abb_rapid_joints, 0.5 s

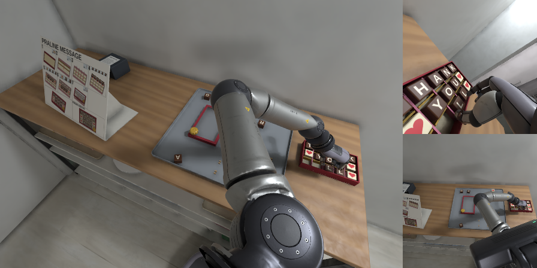R joints 94 35 -65 100 40 -25 67, 4 -600 846, -20 -7 -98, -92 -32 21, 22, tips 13 15 104, 13 63 106, 6 36 57, -9 35 51. Torso joints 759. Base. Head -46 52. Camera 103 -57 1425, 43 -44 -78, -72 -70 0
MoveAbsJ [94.1,34.5,-64.8,100.4,39.6,-25.0,66.9], vmax, fine, tool0;
g_MoveTo 22.2;
Set_thumb [12.6,15.0,104.3];
Set_index [12.8,63.2,105.8];
Set_middle [5.6,36.4,57.3];
Set_ring [-8.9,34.7,51.0];
Set_torso [759.0];
Set_base [0.0,0.0,0.0];
Set_head [-45.9,51.6];

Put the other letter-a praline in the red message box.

MoveAbsJ [110.1,28.1,-64.4,114.6,36.7,-4.2,52.9], vmax, fine, tool0;
g_MoveTo 27.6;
Set_thumb [12.7,11.5,104.3];
Set_index [12.8,67.7,105.7];
Set_middle [5.6,36.5,60.9];
Set_ring [-8.9,33.7,55.0];
